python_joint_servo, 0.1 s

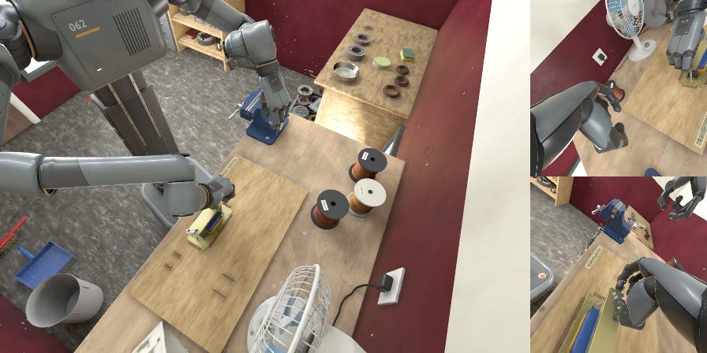R joints 69 51 -79 95 111 -49 -54, 540 -46 103, 0 0 -100, -13 99 0, 3, tips 14 33 107, 25 61 109, 6 44 75, -13 41 66. L joints 12 50 -16 135 39 -85 32, 506 207 230, 0 0 -100, -97 26 0, 9, tips 17 -28 108, 26 -65 109, 6 -43 74, -13 -40 67. Torso joints 788. Camera 840 -206 790, -32 40 -86, 72 69 5
right.servo_j([1.196, 0.893, -1.385, 1.659, 1.937, -0.853, -0.936])
right.gripper.move(0.003)
right.move_thumb(0.014, 0.033, 0.107)
right.move_index(0.025, 0.061, 0.109)
right.move_middle(0.006, 0.044, 0.075)
right.move_ring(-0.013, 0.041, 0.066)
left.servo_j([0.213, 0.874, -0.274, 2.354, 0.685, -1.480, 0.563])
left.gripper.move(0.009)
left.move_thumb(0.017, -0.028, 0.108)
left.move_index(0.026, -0.065, 0.109)
left.move_middle(0.006, -0.043, 0.074)
left.move_ring(-0.013, -0.040, 0.067)
torso.move(0.788)

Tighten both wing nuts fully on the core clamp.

right.servo_j([1.194, 0.846, -1.339, 1.586, 1.997, -0.980, -1.098])
right.gripper.move(0.006)
right.move_thumb(0.019, 0.030, 0.108)
right.move_index(0.025, 0.062, 0.109)
left.servo_j([0.212, 0.874, -0.273, 2.356, 0.685, -1.480, 0.563])
left.move_index(0.025, -0.064, 0.109)
left.move_ring(-0.013, -0.040, 0.066)
